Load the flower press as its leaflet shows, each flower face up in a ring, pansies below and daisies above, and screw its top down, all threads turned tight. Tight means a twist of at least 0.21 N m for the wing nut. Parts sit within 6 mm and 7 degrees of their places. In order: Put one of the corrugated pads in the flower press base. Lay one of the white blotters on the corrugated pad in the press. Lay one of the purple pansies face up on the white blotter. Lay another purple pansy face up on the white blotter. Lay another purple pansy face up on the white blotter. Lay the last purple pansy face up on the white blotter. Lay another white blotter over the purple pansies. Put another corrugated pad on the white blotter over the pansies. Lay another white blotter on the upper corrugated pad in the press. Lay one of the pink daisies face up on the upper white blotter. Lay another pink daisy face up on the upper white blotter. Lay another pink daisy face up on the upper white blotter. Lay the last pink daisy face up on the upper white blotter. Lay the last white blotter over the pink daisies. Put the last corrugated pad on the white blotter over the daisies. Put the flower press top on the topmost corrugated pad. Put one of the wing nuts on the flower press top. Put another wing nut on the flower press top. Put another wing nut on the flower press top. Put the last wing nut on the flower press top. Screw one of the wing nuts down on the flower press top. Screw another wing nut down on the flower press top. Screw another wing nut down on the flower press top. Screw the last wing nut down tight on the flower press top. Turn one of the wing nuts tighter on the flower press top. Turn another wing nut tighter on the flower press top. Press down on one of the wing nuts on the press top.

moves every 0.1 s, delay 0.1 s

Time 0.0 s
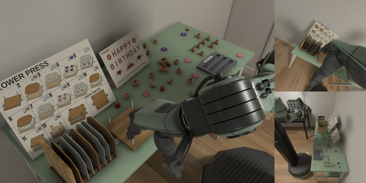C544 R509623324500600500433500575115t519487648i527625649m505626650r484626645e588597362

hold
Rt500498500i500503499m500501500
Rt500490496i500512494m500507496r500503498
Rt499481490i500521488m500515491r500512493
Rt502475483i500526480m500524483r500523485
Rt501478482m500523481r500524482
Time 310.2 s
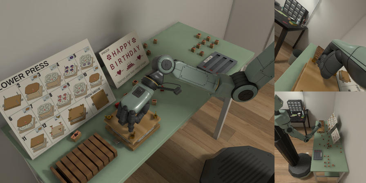C544 R493684390475593473437463431000t528553596i523557649m508553589r487548580e602672431

R521490522500497500500
R529495530499496500500
R531498532499496500500
R529500530500497499500
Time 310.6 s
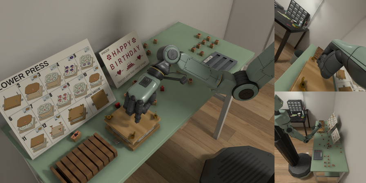C544 R502680400475592471441462429000t528553596i523558649m508553589r487548580e609676436

R525500526501497499500
R519502519500497499500
R511506512500497499500
R505507506
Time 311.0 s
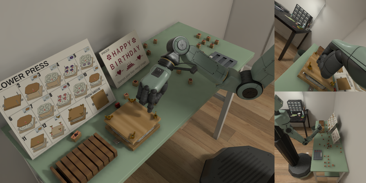C544 R512680410477593470444462427000t528553596i523558649m508553589r487548580e614678439

hold
hold
hold
R500506501
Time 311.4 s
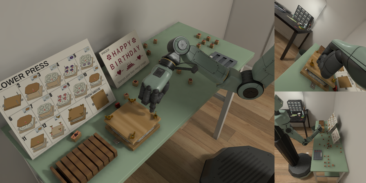C544 R513682410477593470444463426000t528553596i523558649m508553589r487548580e614678439

R499513501
R499515500
R501513501
R505508505
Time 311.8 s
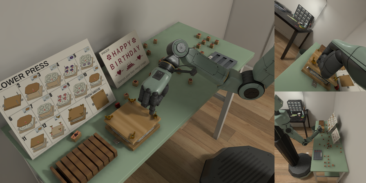C544 R512686411478593470444463426000t528553596i523558649m508553589r487548580e616678438

R509503509
R512500507
R513500502
R513500495
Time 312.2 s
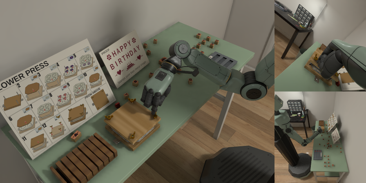C544 R516688413477593470444462426000t528553596i523559650m508553589r487548580e619679439

R511500490i500498499
R507500486
R503500483i500499500
R497499483i500499500
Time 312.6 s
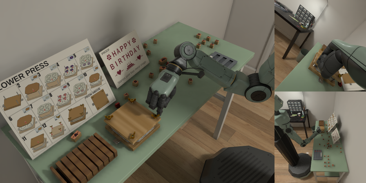C544 R520688410478593470444463426000t528553596i524555648m508553589r487548580e623681437

R492500486i500499500
R488500492i499502501
R486500498i499505502
R486500505i499505502
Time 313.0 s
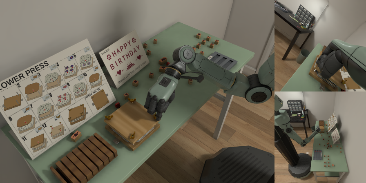C544 R517688404478593470444463426000t528553596i524555648m508553589r487548580e620680436

R487499511i499504501
R491499515i499503501
R497500517
R503500517
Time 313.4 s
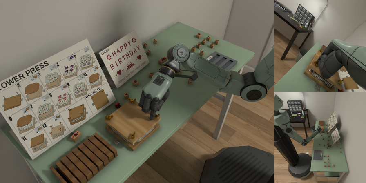C544 R513688408478593470444463426000t528553596i523560650m508553589r487548580e617679438

R507500515i500498499
R511500510i500497499
R514500504i500497499
R514500497i501495499
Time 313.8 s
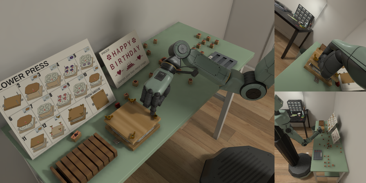C544 R515688413477593470444463426000t528553596i522562650m508553589r487548580e619679439

R513500491i501494498
R509500485i500496499
R503500483i500498499
R497500483
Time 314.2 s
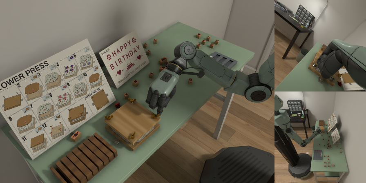C544 R520688411477593470444463426000t528553596i523556648m508553589r487548580e623681437

R493500486
R489500491i500501500
R486499496
R486499503
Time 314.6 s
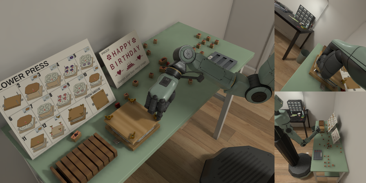C544 R517688404478593470444463426000t527552597i524554648m508553589r487548580e620680436

R487500509i499502501
R490500515i499502501
R495500518i499503501
R501500518i499500500
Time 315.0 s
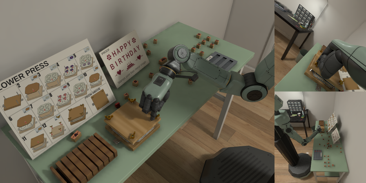C544 R513688407478593470445463426000t528553597i523558649m508553589r487548580e617679437

R506499515i500498499
R511499511
R514500505
R514500499i501492497
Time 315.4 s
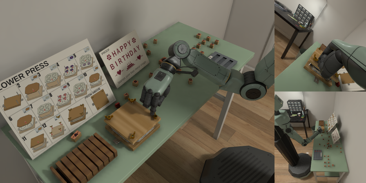C544 R515688413477593470444463426000t528553596i523561650m508553589r487548580e618679439

R512500493
R509500487i501493498
R505500484i500498500
R498500483i500499500
